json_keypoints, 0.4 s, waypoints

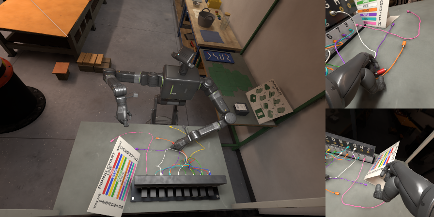R 374 -372 1163, 7 36 -93, 98 -17 0, 15, tips 17 26 106, 17 68 108, 7 43 74, -10 40 66, -22 39 60. L 400 -6 848, -26 -24 -93, -68 73 0, 15, tips 17 -26 106, 17 -67 108, 7 -44 74, -10 -41 66, -22 -40 59. Base. Camera 865 -300 2057, -56 14 -81, 3 99 15
{"right": {"points": [366.0, -414.3, 1274.6, 357.1, -368.6, 1162.7, 391.1, -374.6, 1162.8], "thumb": [17.0, 26.1, 106.2], "index": [17.3, 68.0, 108.0], "middle": [6.7, 43.2, 73.8], "ring": [-10.0, 40.5, 66.5], "little": [-21.6, 38.7, 59.8]}, "left": {"points": [431.3, 23.3, 959.8, 387.9, 6.6, 847.8, 411.6, -18.7, 847.7], "thumb": [16.9, -26.0, 106.5], "index": [17.2, -67.4, 107.8], "middle": [6.5, -43.8, 74.1], "ring": [-9.8, -40.6, 65.7], "little": [-21.8, -39.6, 59.1]}, "base": [0.0, 0.0, 0.000]}

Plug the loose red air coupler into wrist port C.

{"right": {"points": [366.1, -414.4, 1274.5, 357.1, -368.7, 1162.6, 391.3, -374.7, 1162.8], "thumb": [17.0, 26.0, 106.2], "index": [17.4, 68.6, 107.7], "middle": [6.7, 43.6, 73.1], "ring": [-10.1, 40.6, 65.9], "little": [-21.4, 38.6, 59.7]}, "left": {"points": [431.5, 22.4, 958.0, 388.0, 5.8, 846.0, 411.9, -19.7, 846.0], "thumb": [16.9, -25.9, 106.5], "index": [17.0, -67.3, 107.8], "middle": [6.5, -44.0, 73.6], "ring": [-9.8, -40.6, 65.9], "little": [-21.6, -39.6, 59.1]}}
